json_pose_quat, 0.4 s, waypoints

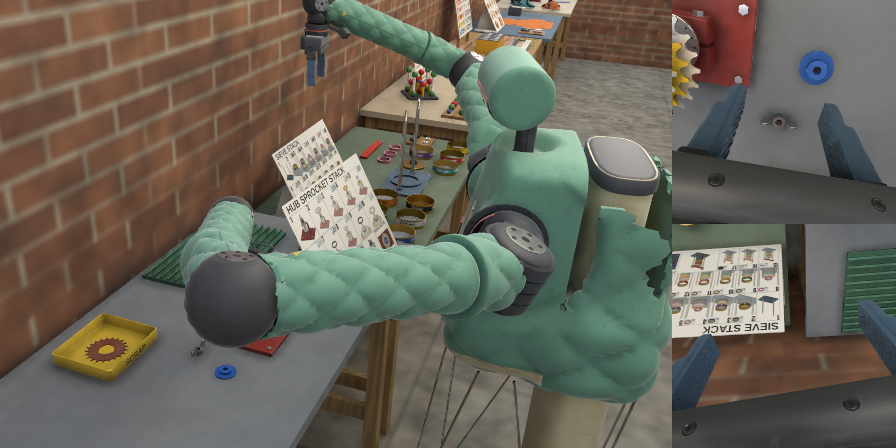R 609 -590 1261, 0 0 -100, 0 100 0, 110. L 597 175 956, -1 -1 -100, 21 98 -1, 58. Base. Camera 188 1299 1738, 16 -88 -44, -98 -20 4
{"right": {"position": [0.609, -0.590, 1.261], "rotation": [0.001, 0.000, -1.000, 0.000], "gripper": 0.110}, "left": {"position": [0.597, 0.175, 0.956], "rotation": [0.003, -0.105, -0.994, 0.003], "gripper": 0.058}, "base": [0.000, 0.000, 0.000]}

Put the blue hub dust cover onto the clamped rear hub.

{"left": {"position": [0.608, 0.217, 0.867], "rotation": [0.001, -0.087, -0.996, 0.002]}}
